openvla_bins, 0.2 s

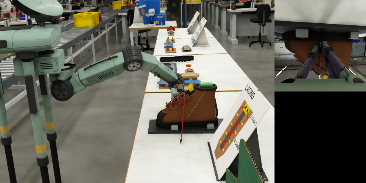R 224 81 1678, 6 55 -83, 100 -5 3, 12. Base. Camera 647, -5 -96 -29

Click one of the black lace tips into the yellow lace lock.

128 128 128 128 128 128 1 128 128 128
